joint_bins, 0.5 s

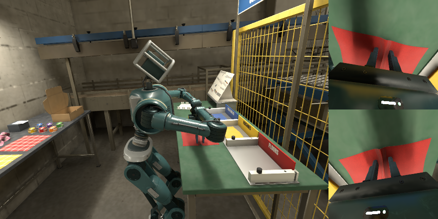R joints 79 16 -91 113 79 -90 7, 329 2 7, 0 0 -100, -100 0 0, 29. L joints 77 53 -90 131 78 -88 -13, 330 179 7, 0 1 -100, 100 -1 0, 29. Torso joints 359. Base. Camera 155 -997 559, -5 95 -30, 100 3 -7

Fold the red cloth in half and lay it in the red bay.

128 128 128 129 128 128 129 58 128 128 128 128 128 128 128 55 128 128 128 128
